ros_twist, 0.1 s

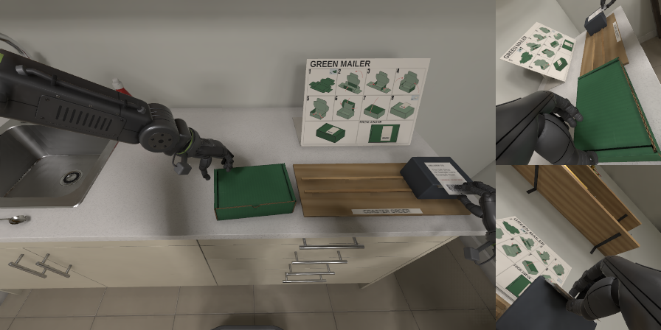R 449 -566 995, 90 0 -43, 43 0 90, 2, tips 13 33 105, 18 47 105, 3 47 105, -11 45 103, -24 44 92. L 480 78 1037, 0 0 -100, -56 83 0, 44, tips 12 -11 104, 18 -68 105, 3 -67 105, -10 -68 102, -23 -70 92. Base. Head 0 48. Camera 131 -1 1448, 67 0 -74, 0 -100 0

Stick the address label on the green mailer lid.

right_twist: {linear: {x: 0.000, y: 0.000, z: 0.037}, angular: {x: 0.00, y: 0.00, z: 0.00}}
right_gripper: {position: 0.000}
right_thumb: {thumb_x: 0.000, thumb_y: 0.000, thumb_z: 0.000}
right_index: {index_x: 0.000, index_y: -0.022, index_z: -0.004}
right_middle: {middle_x: 0.000, middle_y: -0.013, middle_z: 0.000}
right_ring: {ring_x: 0.003, ring_y: -0.014, ring_z: -0.001}
right_little: {little_x: 0.005, little_y: -0.016, little_z: 0.000}
left_twist: {linear: {x: 0.000, y: 0.000, z: 0.000}, angular: {x: 0.00, y: 0.00, z: 0.00}}
left_gripper: {position: 0.044}
left_thumb: {thumb_x: 0.000, thumb_y: 0.000, thumb_z: 0.000}
left_index: {index_x: 0.000, index_y: 0.000, index_z: 0.000}
left_middle: {middle_x: 0.000, middle_y: 0.000, middle_z: 0.000}
left_ring: {ring_x: 0.000, ring_y: 0.000, ring_z: 0.000}
left_little: {little_x: 0.000, little_y: 0.000, little_z: 0.000}
cmd_vel: {linear: {x: 0.000, y: 0.000}, angular: {z: 0.00}}
head: {pan: 0.00, tilt: 0.00}
